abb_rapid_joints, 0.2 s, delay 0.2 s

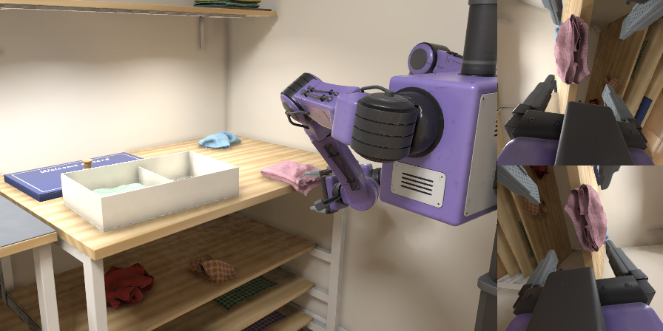R joints 112 10 3 114 -54 87 -119, 557 -179 -2, 89 38 -25, 26 4 97, 94. L joints 97 -13 40 93 -131 -98 85, 539 -71 -1, 96 -10 -25, -25 -4 -97, 94. Torso joints 687. Base. Camera -427 904 455, 77 -58 -27, -60 -80 1
T_ROB_R: MoveAbsJ [112.2,10.2,3.5,113.6,-54.5,87.2,-119.0], vmax, fine, tool0;
T_ROB_R: g_MoveTo 94.0;
T_ROB_L: MoveAbsJ [96.7,-13.4,39.7,93.3,-131.2,-97.8,85.0], vmax, fine, tool0;
T_ROB_L: g_MoveTo 94.0;
Set_torso [687.1];
Set_base [0.0,0.0,0.0];

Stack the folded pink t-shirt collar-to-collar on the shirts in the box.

T_ROB_R: MoveAbsJ [111.7,9.1,4.8,109.6,-51.7,82.8,-116.3], vmax, fine, tool0;
T_ROB_L: MoveAbsJ [96.8,-14.1,38.4,88.7,-133.0,-92.0,82.4], vmax, fine, tool0;
Set_base [0.1,0.0,0.0];
